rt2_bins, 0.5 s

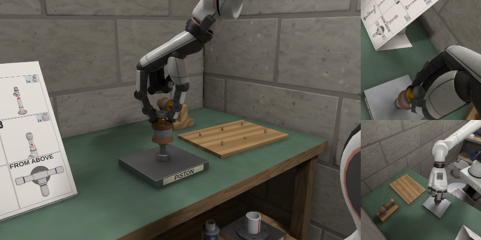R 605 80 900, 0 1 -100, 56 83 1, 24, tips 21 41 177, 34 86 179, 9 85 179, -14 57 94, -30 56 84. Base. Camera -91 280 1095, 90 -32 -28, -34 -94 -1

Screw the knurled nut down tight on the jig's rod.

0 128 128 128 128 128 128 248 131 151 120 126 115 124 127 117 122 128 128 125 128 128 125 128 128 128
